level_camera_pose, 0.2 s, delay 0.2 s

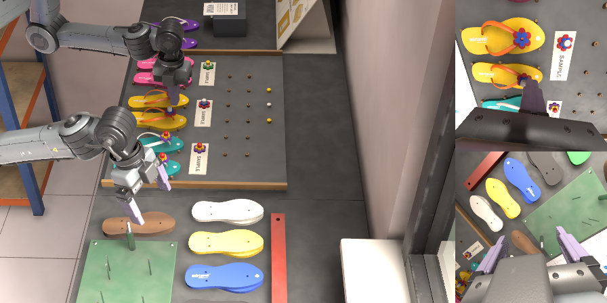R -182 1074 983, 24 97 -5, -49 8 -87, 94. L -165 1185 1469, 0 100 0, 98 0 -21, 0. Base. Camera 2080, -1 69 73, 100 1 0
R454769496524597495451508413094 L459796617500600500598500479000 B500500500

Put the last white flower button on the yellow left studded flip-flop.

R455769496 L479798622500600500598500479027
